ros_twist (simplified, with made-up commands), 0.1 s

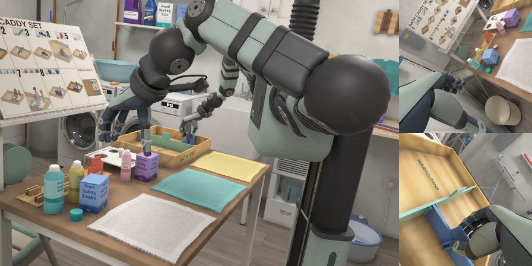R 293 -622 69, 2 2 -100, 97 -24 1, 22, tips 13 22 104, 18 57 105, 3 57 105, -10 57 102. L 408 275 285, 0 0 -100, -76 64 0, 81, tips 13 10 103, 18 -89 104, 3 -89 105, -11 -90 102. Base. Camera 309 889 480, -4 -97 -25, -99 1 12

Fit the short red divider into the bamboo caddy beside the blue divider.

right_twist: {linear: {x: -0.005, y: -0.003, z: 0.030}, angular: {x: 0.00, y: 0.00, z: 0.00}}
right_gripper: {position: 0.023}
right_thumb: {thumb_x: 0.000, thumb_y: 0.000, thumb_z: 0.000}
right_index: {index_x: 0.000, index_y: 0.000, index_z: 0.000}
right_middle: {middle_x: 0.000, middle_y: 0.000, middle_z: 0.000}
right_ring: {ring_x: 0.000, ring_y: 0.000, ring_z: 0.000}
left_twist: {linear: {x: 0.000, y: 0.000, z: 0.000}, angular: {x: 0.00, y: 0.00, z: 0.00}}
left_gripper: {position: 0.081}
left_thumb: {thumb_x: 0.000, thumb_y: 0.000, thumb_z: 0.000}
left_index: {index_x: 0.000, index_y: 0.000, index_z: 0.000}
left_middle: {middle_x: 0.000, middle_y: 0.000, middle_z: 0.000}
left_ring: {ring_x: 0.000, ring_y: 0.000, ring_z: 0.000}
cmd_vel: {linear: {x: 0.000, y: 0.000}, angular: {z: 0.00}}
